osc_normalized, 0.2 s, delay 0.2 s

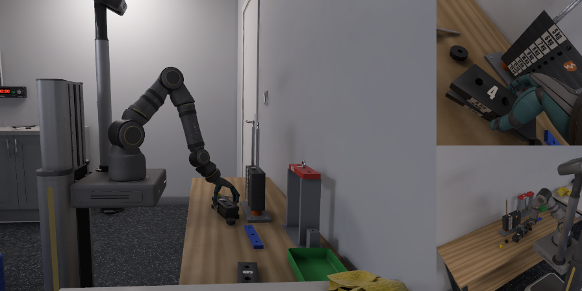R 417 109 45, 0 4 -100, 98 18 0, 65, tips 12 1 104, 20 77 105, 5 79 105. Base. Camera 346 -1184 438, 3 99 -13, 100 -3 0

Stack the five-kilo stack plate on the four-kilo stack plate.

[0.013, -0.002, 0.246, -0.015, -0.002, -0.056, -0.54, 0.002, 0.008, -0.001, 0.000, 0.000, 0.000, 0.000, 0.000, 0.000, 0.000, 0.000, 0.000]
